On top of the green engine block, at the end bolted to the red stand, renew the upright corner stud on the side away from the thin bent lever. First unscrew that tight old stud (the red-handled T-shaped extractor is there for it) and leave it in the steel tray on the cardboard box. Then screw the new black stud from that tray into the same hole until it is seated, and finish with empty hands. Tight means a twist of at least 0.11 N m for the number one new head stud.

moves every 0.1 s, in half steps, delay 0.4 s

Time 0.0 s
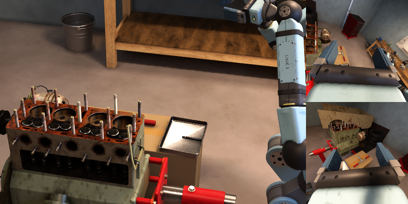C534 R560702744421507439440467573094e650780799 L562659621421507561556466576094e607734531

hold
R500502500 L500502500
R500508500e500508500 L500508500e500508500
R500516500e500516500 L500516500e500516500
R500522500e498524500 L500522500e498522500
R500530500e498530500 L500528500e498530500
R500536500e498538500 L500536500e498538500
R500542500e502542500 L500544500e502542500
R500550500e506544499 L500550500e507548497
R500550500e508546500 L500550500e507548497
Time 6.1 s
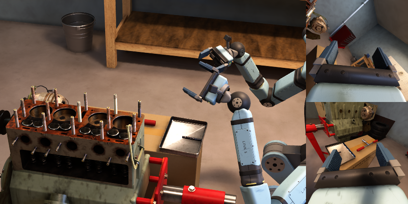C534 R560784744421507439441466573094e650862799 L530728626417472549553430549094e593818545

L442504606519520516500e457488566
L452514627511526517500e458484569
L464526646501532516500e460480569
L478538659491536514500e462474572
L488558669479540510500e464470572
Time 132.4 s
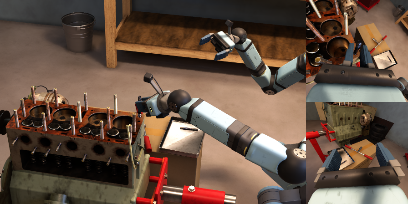C534 R560766744421507439441467573094e650844799 L491750610427547549556500583020e604741528

L499500506502408500500e438460577
L497502505500404500500
L497502505500404500500
L499504504500410500500e434470615
L499502504498424498500
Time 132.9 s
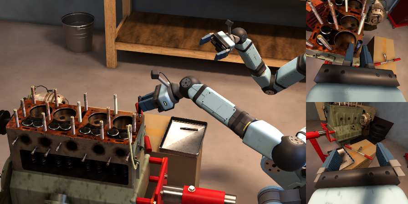C534 R560766744421507439441466573094e650843799 L491750611412547495495500600020e595734539

L501500504498456498500
hold
hold
hold
hold
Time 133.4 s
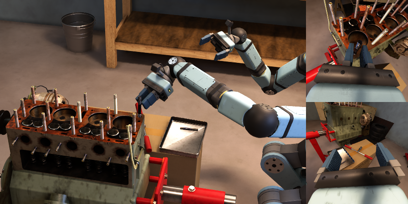C534 R560766744421507439441467573094e650844799 L491750612440546434426500567020e580728564

hold
hold
L500502498
hold
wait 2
L500500498500500500480
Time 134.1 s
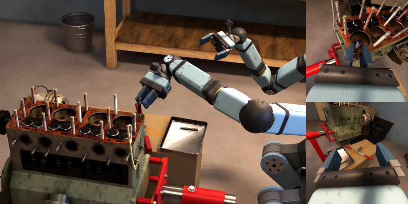C534 R560766744421507439441467573094e650844799 L491751612442547433424500565020e580728565

hold
hold
hold
L500500498
hold
L500500498500504500500
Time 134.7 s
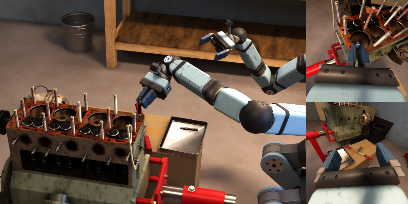C534 R560766744421507439440467573094e650843799 L491751612442547433424500566010e580728564

R500500500 L500500498500526500500
L503500497500548500500
L503500495500566500500
L503500497500576500500e558522404
L501500494500580500500
L501500496500580500500
L501502496498582500500e558532429
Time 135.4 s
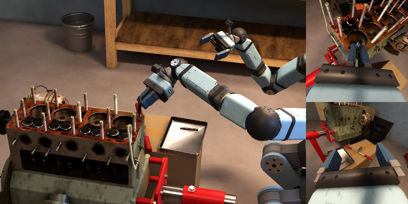C534 R560766745421507439440467573094e650844799 L491751611424546455449500586010e586730552

L501502496498580500500
L501502496500568500500
L501502496500558500500
L501502496498556500500
L501500496498556502500
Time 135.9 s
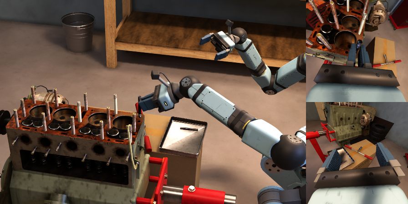C534 R560766744421507439440467573094e650844799 L491751610414547521523500597010e602738531

L501500496500548502500
L501500496502528502500
hold
hold
L500500500
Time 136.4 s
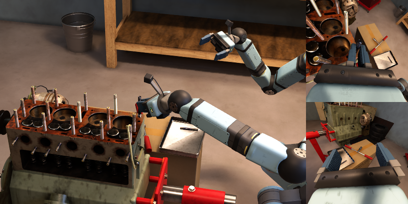C534 R560766744421507439440467573094e650844799 L491751610436547561569500572010e603746528

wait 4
L500500498500500500534
hold
L502500498
L502500498
hold
hold
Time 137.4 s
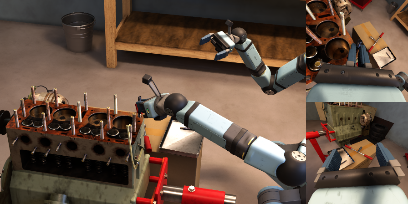C534 R560766744421507439440467573094e650844799 L491751610438546563572500570011e603747528

L510500490
L526498473
L549496451491502504500
L570494433479508510500
L570506460466514517500
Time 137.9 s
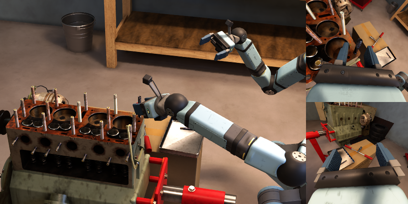C534 R560766744421507439440467573094e650844799 L491751609438546563572501570044e604747527

L552528524452518522500
L532544579448520523500e480478516
L521550603448522521500
R500500500 L520550607449524520500
L519554609449526518500
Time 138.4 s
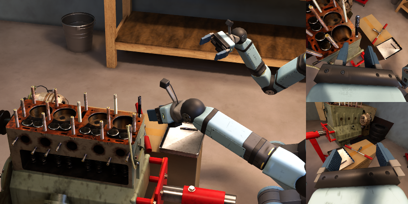C534 R560766744421507439441466573094e650844799 L506752599437552558575521562044e616750518

L519552609450526516500e436468560
L518552606450526514500e434466568
L512552607452528514500e432464579
L500556604452530512500e429466593
L484560601451532510500
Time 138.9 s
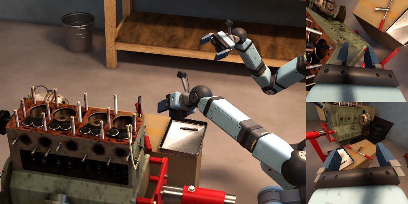C534 R560766744421507439440467573094e650844799 L512766627437565543577559524044e601742530

L473564596449532507500
L465564595452532506500
L463564594454532504500
L463564594452534502500e451496633
L465564593453534500500e460500635
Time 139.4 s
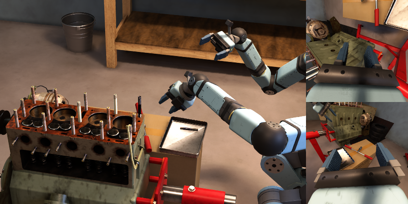C534 R560766744421507439441467573094e650844799 L512781656439575527569567472044e582734557

L465562593455534498500
L463564594456536496500
L463564594454538496500
L464564592454538494500
L470566580462532494500
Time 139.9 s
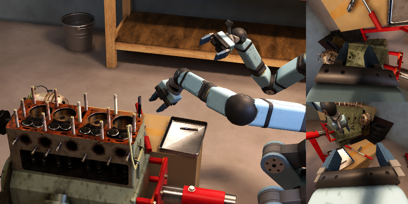C534 R560766744421507439441467573094e650844799 L502799682444582510551544426044e569736594

L480568555473524494500
L488562528482516496500
L494548509492508498500
L496530501
L498514500
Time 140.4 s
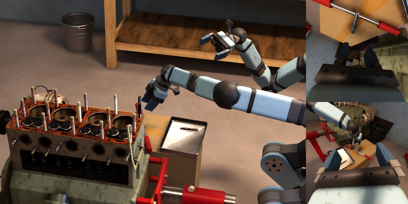C534 R560766744421507439441467573094e650844799 L493818706449586494523506403044e567750629

hold
L500502498500500500500
R500500500
hold
hold
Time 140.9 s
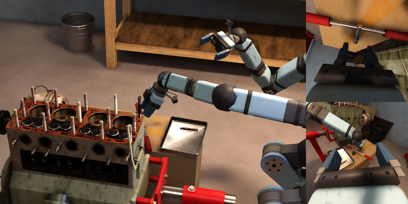C534 R560766744421507439441467573094e650844799 L492827708450586492517500402044e567756633

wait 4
L500498502
hold
hold
hold
L482522496500500500496
L464544494
L458556495
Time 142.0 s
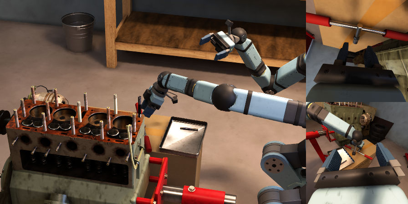C534 R560766744421507439440467573094e650844799 L492827708450586492517500402044e567756633

L464552496500500500500
L476546497
L490542500500500500500
L496534499
L500524500
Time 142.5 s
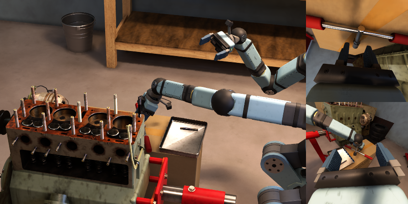C534 R560766744421507439441467573094e650844799 L484837707451587491518500402040e568766638

L500512500
hold
hold
hold
L502500502500500500460
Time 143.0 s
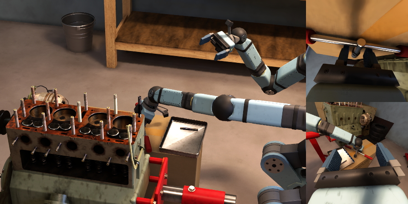C534 R560766744421507439440467573094e650844799 L482845707451587491518500402040e570773641

hold
hold
L500498500
hold
hold
hold
